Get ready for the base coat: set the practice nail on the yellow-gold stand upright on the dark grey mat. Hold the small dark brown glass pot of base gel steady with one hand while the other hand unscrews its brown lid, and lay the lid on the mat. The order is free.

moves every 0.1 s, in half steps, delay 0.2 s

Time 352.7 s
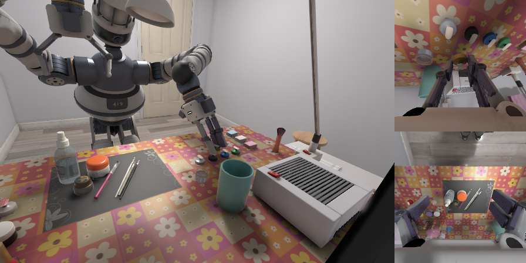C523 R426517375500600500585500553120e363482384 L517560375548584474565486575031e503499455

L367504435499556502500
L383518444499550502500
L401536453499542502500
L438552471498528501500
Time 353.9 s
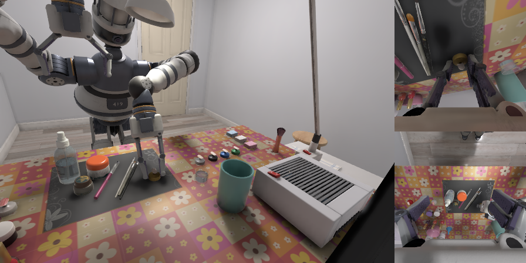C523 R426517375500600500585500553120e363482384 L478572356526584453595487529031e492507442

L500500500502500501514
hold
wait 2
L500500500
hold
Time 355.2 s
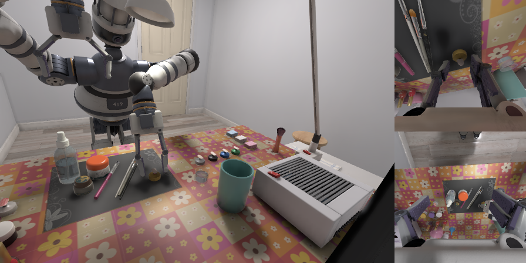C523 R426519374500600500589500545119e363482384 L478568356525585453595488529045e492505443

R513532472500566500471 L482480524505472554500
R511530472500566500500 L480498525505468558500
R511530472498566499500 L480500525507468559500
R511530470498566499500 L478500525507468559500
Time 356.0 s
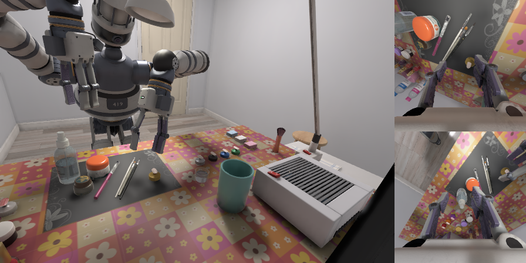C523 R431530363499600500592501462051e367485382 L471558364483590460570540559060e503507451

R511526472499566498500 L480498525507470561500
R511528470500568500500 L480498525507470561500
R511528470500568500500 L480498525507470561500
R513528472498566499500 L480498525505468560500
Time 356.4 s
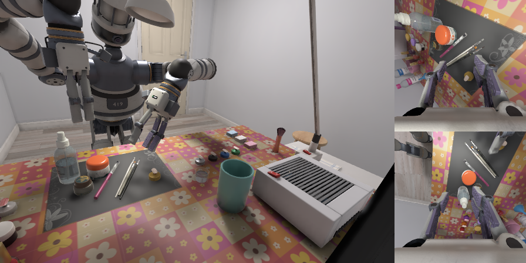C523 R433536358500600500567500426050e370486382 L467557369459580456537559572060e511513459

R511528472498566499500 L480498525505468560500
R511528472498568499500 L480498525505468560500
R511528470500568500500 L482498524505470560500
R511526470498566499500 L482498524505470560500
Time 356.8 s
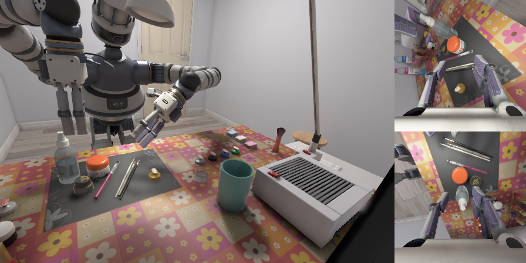C523 R435541352500600500528500404050e374488381 L463557374441562448497563578060e518522468

R513528472498566499500 L482498524505470560500
R513528472498566499500 L482498526505470560500
R511528472500566500500 L482498526505470558500
R511528470500566500500 L482498524505470560500
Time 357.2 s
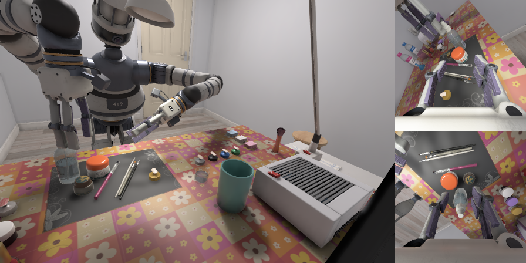C523 R437547347500600500483500401050e379491381 L460556378434539436458551575060e522531478

R511528472498562499500 L481498521505470560500
R509532478498550499500 L476502511505470560500
R506538487498534499500 L471506500505472554500
R502536492498518499500e507506498 L463514483504478543500
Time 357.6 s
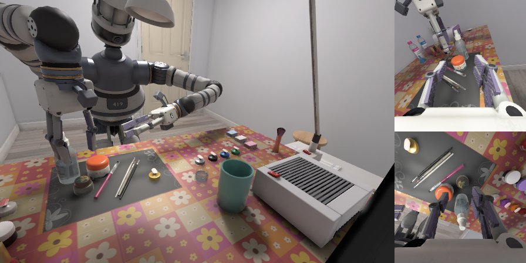C523 R439552341500600501443501418050e385496381 L456556383437516424428526565060e524539486

R501528496e504502499 L465516471502486528500
R501514498 L471514470502492515500
R500506500500500500500 L480510475
L492506485
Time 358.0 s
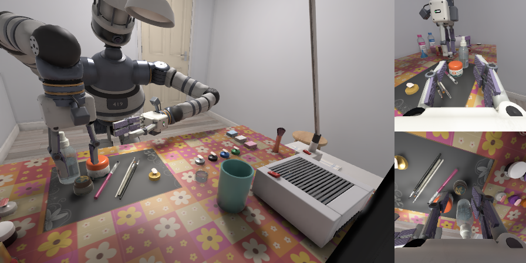C523 R440558339500600500431500428051e386498380 L451557380447501415415502553060e521548483

R500500500
hold
hold
R500516500
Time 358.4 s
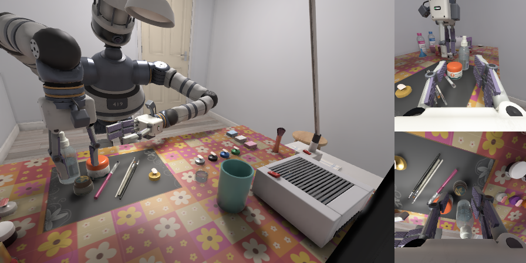C523 R440559339500600500431500428050e386498380 L448559377448500414414499552060e519550479

R498532501
R498540501 L500500500
R498534499
R500528500
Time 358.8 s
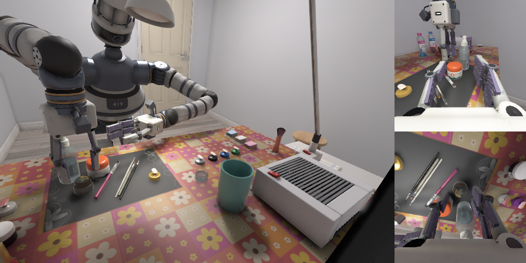C523 R440563340500600500431500428050e386499380 L448559377448500414414499552060e519550479

R500520500
R500512500
hold
hold
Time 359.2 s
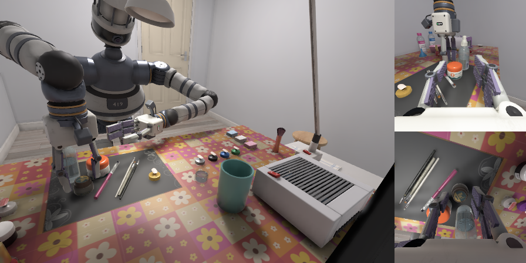C523 R440568340500600500431500428051e386501379 L448559377448500414414499552060e519550479

R500498500500500500470
hold
hold
R502500501
hold
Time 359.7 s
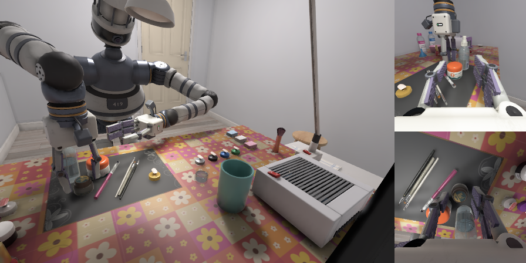C523 R440568339500600500431500428050e386501378 L448559377448500414414499552060e519550479

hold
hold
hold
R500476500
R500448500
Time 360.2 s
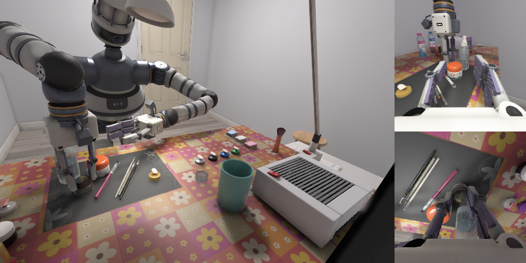C523 R440568340500600500431500428031e386501379 L448559377448500414414499552060e519550479

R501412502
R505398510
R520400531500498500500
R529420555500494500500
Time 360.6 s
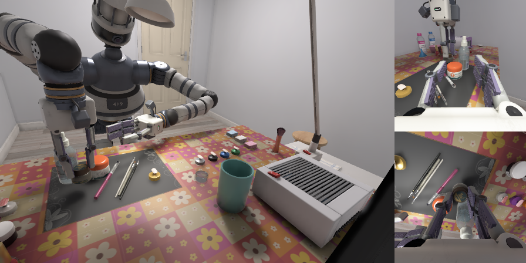C523 R440560340500600500431500428033e386498380 L448559377448500414414499552060e519550479

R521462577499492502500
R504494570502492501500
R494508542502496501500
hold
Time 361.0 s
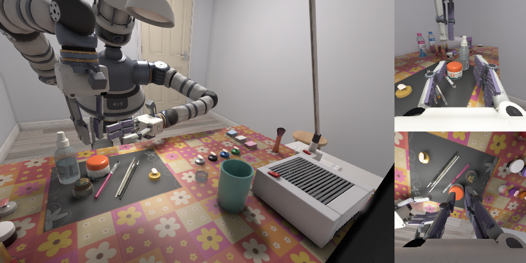C523 R444544351500600499433499425020e386490384 L448559377448500414414499552060e519550479

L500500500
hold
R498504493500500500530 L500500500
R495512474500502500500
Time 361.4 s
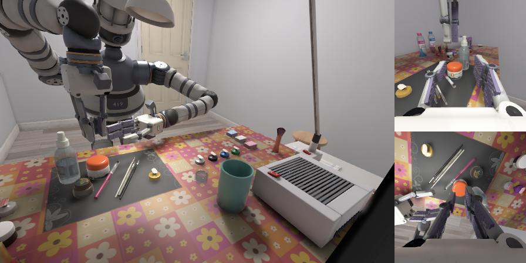C523 R443545354500600500434500425020e383487385 L448559377448500414414499552060e519550479

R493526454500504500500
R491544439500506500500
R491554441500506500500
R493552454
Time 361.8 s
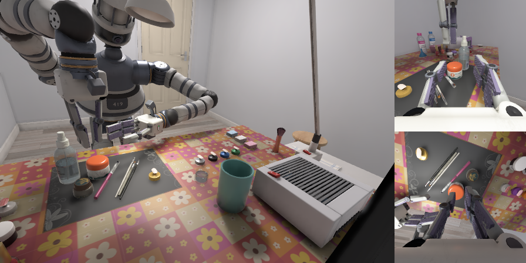C523 R442548348500600500433500426023e384490384 L448559377448500414414499552060e519550479

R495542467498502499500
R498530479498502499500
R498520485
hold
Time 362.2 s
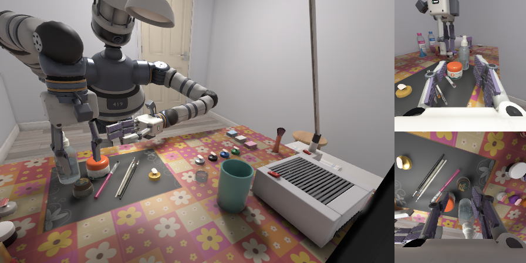C523 R441557340500600501431500427051e387498380 L448559377448500414414499552060e519550479

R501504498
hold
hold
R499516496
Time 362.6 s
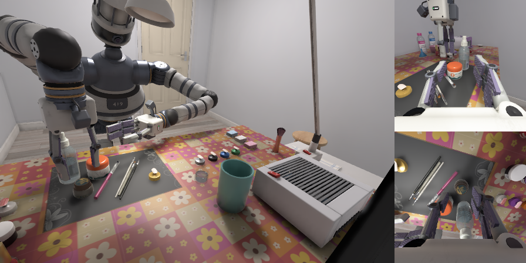C523 R441559338500600500431500428050e388499380 L448559377448500414414499552060e519550479

R500532492
R500540492
R502534494
R500528500
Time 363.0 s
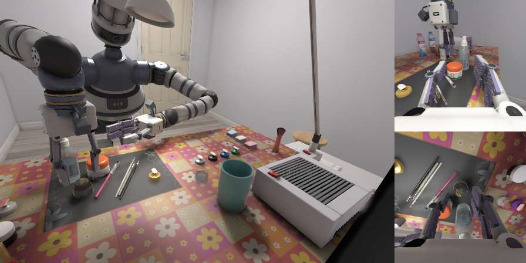C523 R441563338500600500431500428050e388501379 L448559377448500414414499552060e519550479

R500520500
R500512500
hold
hold
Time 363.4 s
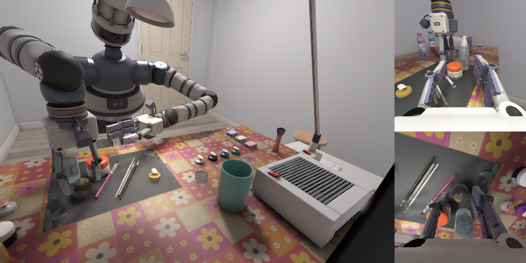C523 R441568337500600500431500428051e388504379 L448559377448500414414499552060e519550479

R500500500500500500470
hold
hold
hold
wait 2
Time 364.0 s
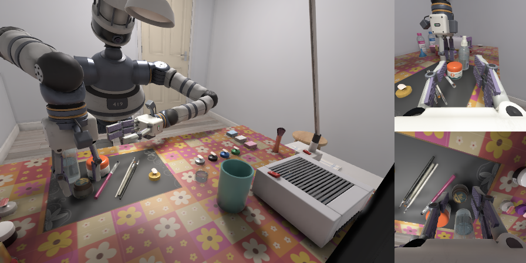C523 R441568337500600500431500428050e388504378 L448559377448500414414499552060e519550479

hold
hold
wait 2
R500474500
R502446501
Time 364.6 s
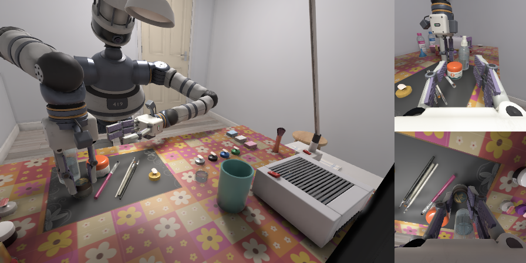C523 R441568337500600500431500428031e388504378 L448559377448500414414499552060e519550479

R503408503
R507394512
R518400537500496500500
R527424564499494502500
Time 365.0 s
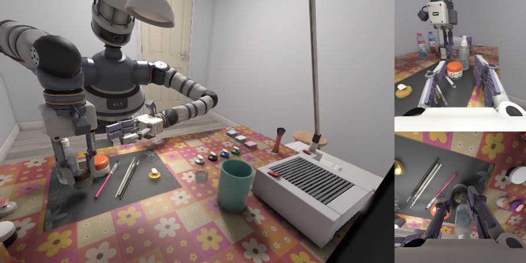C523 R441560337500600500431500428031e388501380 L448559377448500414414500552060e519550479

R514464586501492502500
R493498594502492501500e443442510 L499500498
R474520580502494499500 L489500482
R469520560502496499500 L479500466
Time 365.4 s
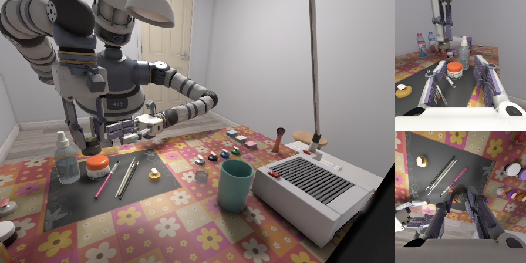C523 R445544347500600499433499426031e388491384 L448559377448500414414499552060e519550479

R474516538504496501500 L470502453
R480510525 L469502449
R490506514e485504493 L472500454
L478500462
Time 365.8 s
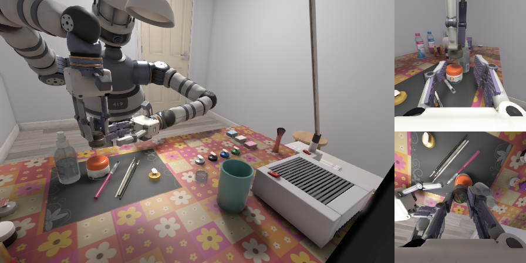C523 R440548360500600499436500423031e377484385 L445559372448500414414500552060e517550473

L485502473
L489502482
L492500491498500499500
hold
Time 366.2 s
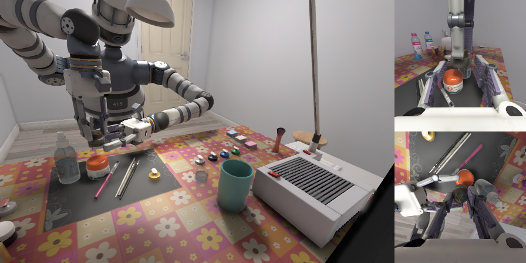C523 R439548362500600500436500423031e376485384 L441559365448500415415499552060e512549465

hold
hold
L500500500500500500466
hold
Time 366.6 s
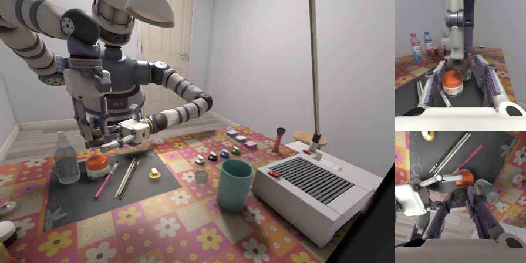C523 R439548361500600500436500423031e376485384 L440559363448500414414500552060e511550464

hold
hold
hold
hold
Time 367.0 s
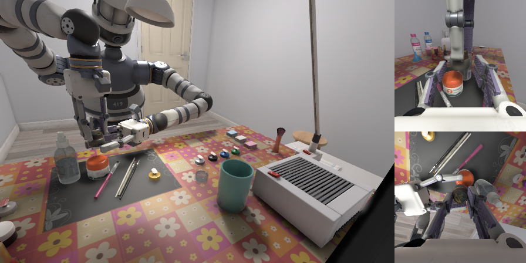C523 R439548361500600500436500423031e376485384 L440559363448500414414500552060e511550464

R500500500
hold
hold
R500500500
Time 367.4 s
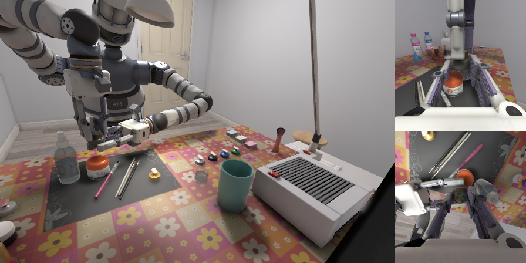C523 R439548362500600500436500423031e376485384 L440559363448500414414500552038e511550464

hold
hold
R500500500498484499500
R500500500500464500500
R500500500500428500500
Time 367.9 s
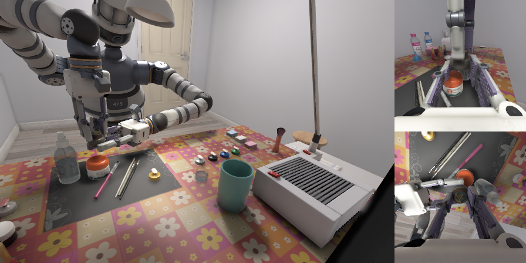C523 R439548362500600500436500423031e376485384 L440559363448500414414500552038e511550464

R500500500501398498500
R500500500501380498500
R500500500500376500500
R501500498500378500500
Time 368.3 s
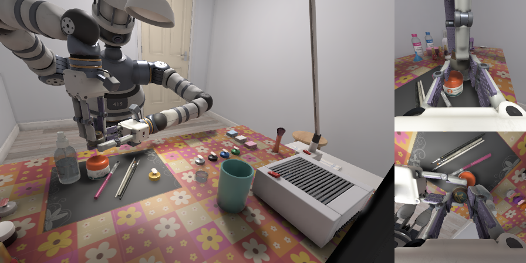C523 R439548362500600500461500408031e375487382 L440559363449499414414500551038e511550464

R501500498500380500500
R500500500500380500500
R500500500498380499500
R502500501500378500500
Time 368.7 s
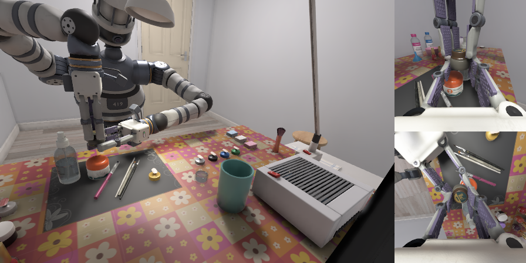C523 R439548362500600500549500413031e374491380 L440559363448499414414500552038e511550464

R502500501500378500500
R502500501500380500500
R500500500501378498500
R500500500501378498500
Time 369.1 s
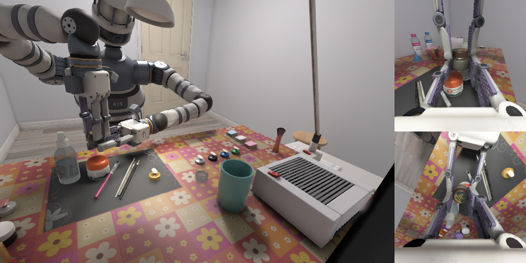C523 R439548361499600500596501474031e374494378 L440559363448499414414500552038e511550464

R500500500500380500500
R502500501500390500500
R502500501500404500500
R502500501500438500500
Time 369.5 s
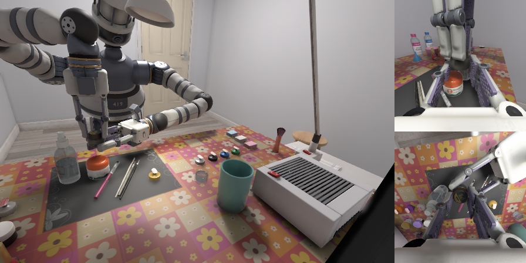C523 R439548361500600500586500551031e373498376 L440559363448500414414500552038e511550464

hold
hold
hold
R500500500500502500512
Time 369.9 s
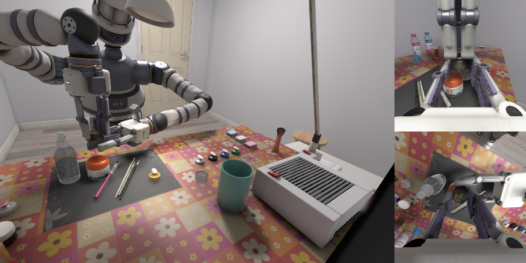C523 R439548361500600500556500583031e374499376 L440559363448499414414500552038e511550464

hold
hold
hold
hold
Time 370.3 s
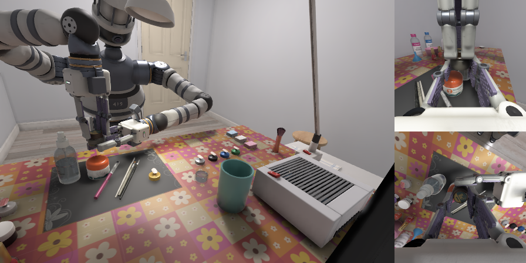C523 R439548361500600500556500583031e374499376 L440559363448499415415500552038e511550464

hold
R500500500500504500500
R500500500500532500500
R500500500500566500500
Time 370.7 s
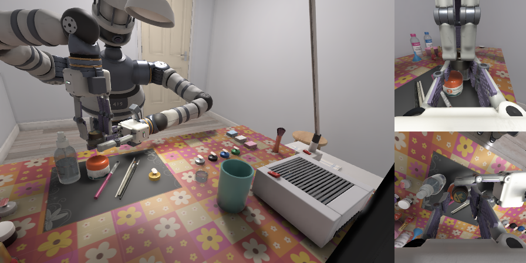C523 R439548362500600500556500583044e374499376 L440559363448500414414500552038e511550464

R500500500500602500500e498482508
R500500500500620500500
R500500500498630499500
R500500500500632500500
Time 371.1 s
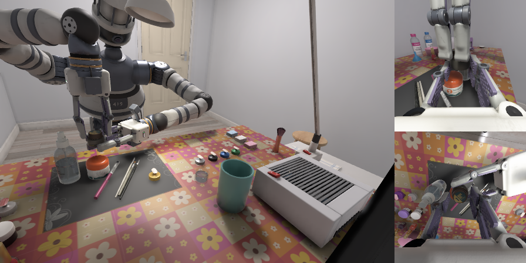C523 R439548362500600500582500557044e374498376 L440559363448500414414500552038e511550464

R500500500501634498500
R500500500501634498500
R500500500500632500500
R500500500500632500500
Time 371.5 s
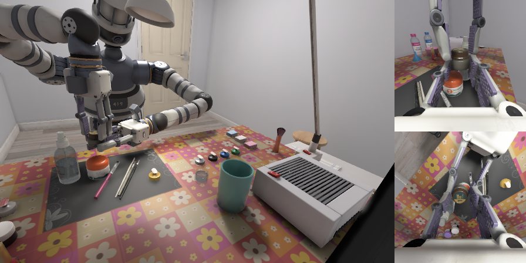C523 R439548361500600500597500474044e374494378 L440559363448500414414500552038e511550464

R500500500500634500500
R500498500500634500500
R500498500500634500500e505474518
R500498500500632500500
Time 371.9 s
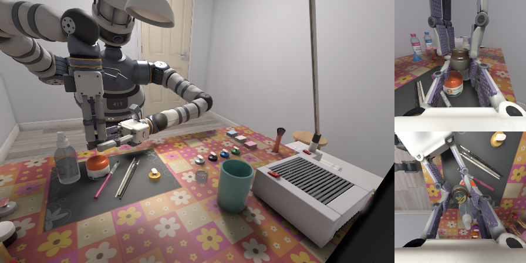C523 R439548361500600500543500410044e374491380 L440559363448500414414500552038e511550464

R500500500500634500500
R500500500500632500500
R500500500500622500500e502488509
R500500500498604499460
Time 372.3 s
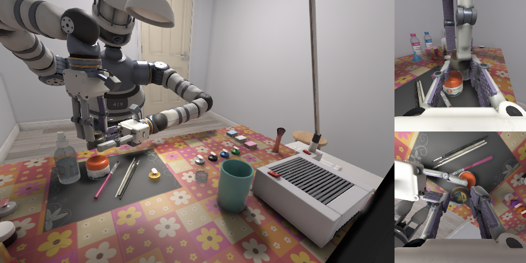C523 R439548361500600500468500405044e375486383 L440559363448500414414500552038e512550464

R500500500500566500460
R500500500500530500460
R500500500500506500460
R500500500500500500490
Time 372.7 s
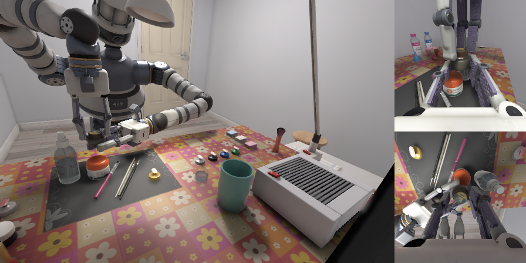C523 R439548361500600500411500453044e376484385 L440559363448500414414500552038e511550464

R500500500500498500490
R500500500500494500490
R500500500500468500500
R500500500500438500500
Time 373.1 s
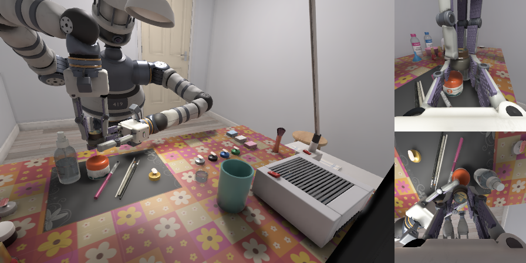C523 R439548361500600500409500460032e376484385 L440559363448500414414500552038e511550464

R500498500500408500500
R500498500500390500500
R500498500500380500500
R500500500500378500500
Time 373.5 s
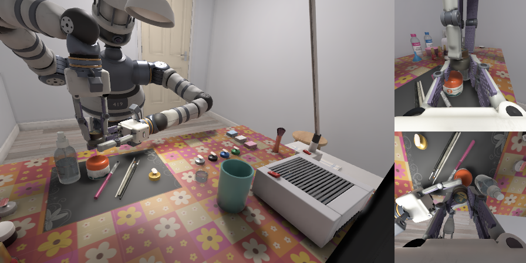C523 R439548362500600500422500437032e375486383 L440559363448499414414500552038e511550464

R500498500500378500500
R500498500500376500500
R500498500500378500500
R501498498498378499500
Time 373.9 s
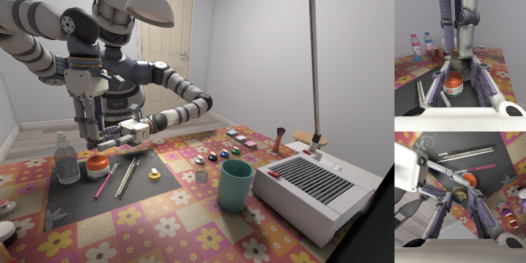C523 R439548362500600500499500400032e374490380 L440559363448499414414500552038e511550464

R501498498499378498500
R501498498500376500500
R500498500500376500500
R502496501498378499500 L500502500502500501500
